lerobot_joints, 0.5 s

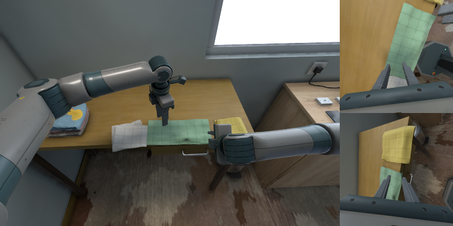R joints 59 48 -95 141 17 -92 4, 501 -199 888, 61 0 -79, -79 0 -61, 41. L joints 74 15 -84 90 74 -92 9, 604 5 909, 0 0 -100, -91 -42 0, 44. Torso joints 766. Base. Head -3 49. Camera 134 -5 1488, 66 -3 -75, -5 -100 0
{"right_j1.pos": 59.1, "right_j2.pos": 47.6, "right_j3.pos": -94.8, "right_j4.pos": 140.8, "right_j5.pos": 17.4, "right_j6.pos": -92.2, "right_j7.pos": 3.9, "right_grip.pos": 32, "left_j1.pos": 73.8, "left_j2.pos": 15.2, "left_j3.pos": -83.5, "left_j4.pos": 90.2, "left_j5.pos": 74.3, "left_j6.pos": -92.2, "left_j7.pos": 8.6, "left_grip.pos": 34, "t1.pos": 765.9, "forward.pos": 0.0, "left.pos": 0.0, "turn_left.pos": 0.0, "pan.pos": -2.9, "tilt.pos": 48.8}

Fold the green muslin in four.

{"right_j1.pos": 52.0, "right_j2.pos": 47.4, "right_j3.pos": -102.3, "right_j4.pos": 141.9, "right_j5.pos": -8.4, "right_j6.pos": -95.2, "right_j7.pos": 7.6, "right_grip.pos": 32, "left_j1.pos": 73.0, "left_j2.pos": 6.9, "left_j3.pos": -81.5, "left_j4.pos": 80.9, "left_j5.pos": 71.7, "left_j6.pos": -93.5, "left_j7.pos": 30.9, "left_grip.pos": 34, "t1.pos": 766.1, "forward.pos": 0.2, "left.pos": 0.0, "turn_left.pos": 0.0, "pan.pos": -2.9, "tilt.pos": 48.7}
